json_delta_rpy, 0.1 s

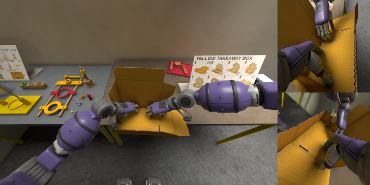R 414 -110 799, 13 1 -99, 6 100 2, 62, tips 15 8 124, 21 85 125, 4 85 125, -12 86 121. L 415 50 794, 3 -2 -100, -58 81 -3, 96, tips 15 14 122, 21 -106 124, 4 -109 125, -12 -107 122. Base. Head -1 50. Camera 159 -1 1319, 65 -1 -76, -1 -100 0

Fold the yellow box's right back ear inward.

{"right": {"ring": {"ring_x": -0.8, "ring_y": 0.9, "ring_z": 1.1}}, "left": {"grip": 0.95, "middle": {"middle_x": 0.1, "middle_y": 1.6, "middle_z": 0.0}}}
